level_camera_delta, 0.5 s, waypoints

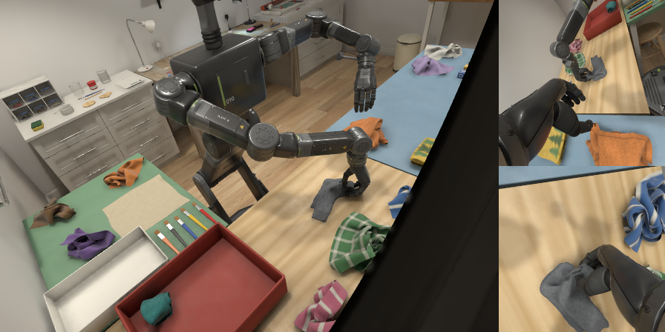R 225 797 761, -56 82 12, 80 57 -17, 5, tips 17 42 121, 21 61 124, 4 62 124, -12 60 122, -28 62 109. L 330 616 1014, -3 100 -8, 32 8 94, 44, tips 15 -17 124, 21 -76 126, 4 -77 125, -13 -77 122, -28 -79 109. Base. Camera 1619, -11 64 76, 99 17 0

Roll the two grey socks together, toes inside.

R499498500500500501495t500510497i500491498m500498500r500498500l500498500 L500500500500500500501t500500500i500500500r500500500l500500500 B500500500
